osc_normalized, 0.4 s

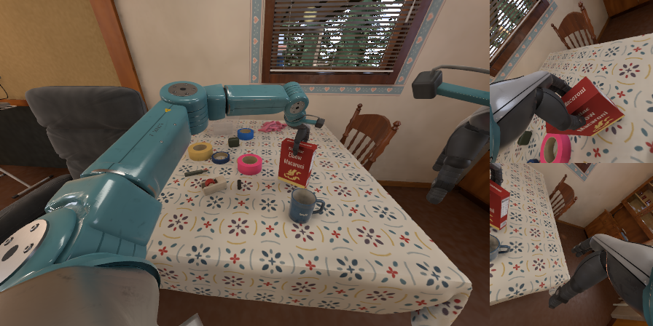R 582 23 310, 0 0 -100, 100 0 0, 96, tips 15 -12 123, 21 106 124, 4 106 125. L 706 359 189, 0 0 -100, -96 -27 0, 39, tips 15 -17 124, 24 -71 125, 7 -72 126. Camera 198 69 479, 54 64 -54, 77 -64 0

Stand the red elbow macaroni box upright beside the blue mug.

[0.000, 0.000, 0.000, 0.000, 0.000, 0.000, -1.00, 0.000, 0.000, 0.000, 0.000, 0.000, 0.000, 0.000, 0.000, 0.000, 0.024, 0.010, -0.102, 0.001, 0.008, -0.014, 0.50, 0.003, 0.006, 0.000, 0.000, 0.000, 0.000, 0.000, 0.000, 0.000]
